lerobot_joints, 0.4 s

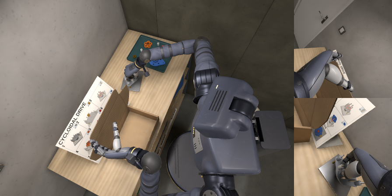R joints -15 65 7 107 66 -48 -3, 470 -435 82, 6 2 -100, 97 24 7, 2, tips 15 36 124, 16 60 125, 7 45 63, -10 43 56, -22 42 51. L joints 46 11 -35 140 8 -96 132, 491 7 448, 54 -84 -5, -80 -53 27, 96, tips 15 12 123, 21 -106 124, 4 -106 125, -13 -107 122, -28 -104 102. Torso joints 744. Base. Camera 232 179 1198, 11 -39 -91, -99 -3 -11
{"right_j1.pos": -15.1, "right_j2.pos": 64.6, "right_j3.pos": 7.4, "right_j4.pos": 106.7, "right_j5.pos": 66.0, "right_j6.pos": -48.0, "right_j7.pos": -3.0, "right_grip.pos": 2, "right_thumb_x.pos": 14.6, "right_thumb_y.pos": 35.9, "right_thumb_z.pos": 124.0, "right_index_x.pos": 15.6, "right_index_y.pos": 60.1, "right_index_z.pos": 125.1, "right_middle_x.pos": 6.5, "right_middle_y.pos": 44.9, "right_middle_z.pos": 63.2, "right_ring_x.pos": -10.1, "right_ring_y.pos": 43.2, "right_ring_z.pos": 55.8, "right_little_x.pos": -21.9, "right_little_y.pos": 41.5, "right_little_z.pos": 50.6, "left_j1.pos": 46.1, "left_j2.pos": 11.4, "left_j3.pos": -34.9, "left_j4.pos": 139.7, "left_j5.pos": 7.8, "left_j6.pos": -95.8, "left_j7.pos": 132.3, "left_grip.pos": 100, "left_thumb_x.pos": 15.1, "left_thumb_y.pos": 12.0, "left_thumb_z.pos": 123.1, "left_index_x.pos": 21.1, "left_index_y.pos": -105.7, "left_index_z.pos": 124.2, "left_middle_x.pos": 4.0, "left_middle_y.pos": -106.2, "left_middle_z.pos": 125.3, "left_ring_x.pos": -12.6, "left_ring_y.pos": -106.9, "left_ring_z.pos": 121.5, "left_little_x.pos": -28.2, "left_little_y.pos": -104.4, "left_little_z.pos": 102.2, "t1.pos": 744.0, "forward.pos": 0.0, "left.pos": 0.0, "turn_left.pos": 0.0}

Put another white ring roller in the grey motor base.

{"right_j1.pos": -15.2, "right_j2.pos": 64.5, "right_j3.pos": 7.3, "right_j4.pos": 106.7, "right_j5.pos": 65.9, "right_j6.pos": -48.0, "right_j7.pos": -3.0, "right_grip.pos": 5, "right_thumb_x.pos": 14.6, "right_thumb_y.pos": 32.8, "right_thumb_z.pos": 124.2, "right_index_x.pos": 15.3, "right_index_y.pos": 63.4, "right_index_z.pos": 125.5, "right_middle_x.pos": 6.5, "right_middle_y.pos": 44.9, "right_middle_z.pos": 63.2, "right_ring_x.pos": -10.2, "right_ring_y.pos": 43.4, "right_ring_z.pos": 55.6, "right_little_x.pos": -21.5, "right_little_y.pos": 41.5, "right_little_z.pos": 50.5, "left_j1.pos": 46.1, "left_j2.pos": 11.4, "left_j3.pos": -34.9, "left_j4.pos": 139.7, "left_j5.pos": 7.8, "left_j6.pos": -95.8, "left_j7.pos": 132.3, "left_grip.pos": 100, "left_thumb_x.pos": 15.0, "left_thumb_y.pos": 12.0, "left_thumb_z.pos": 123.1, "left_index_x.pos": 21.1, "left_index_y.pos": -105.6, "left_index_z.pos": 124.2, "left_middle_x.pos": 3.9, "left_middle_y.pos": -106.2, "left_middle_z.pos": 125.3, "left_ring_x.pos": -12.6, "left_ring_y.pos": -106.9, "left_ring_z.pos": 121.5, "left_little_x.pos": -28.2, "left_little_y.pos": -104.3, "left_little_z.pos": 102.2, "t1.pos": 743.9, "forward.pos": 0.0, "left.pos": 0.0, "turn_left.pos": 0.0}
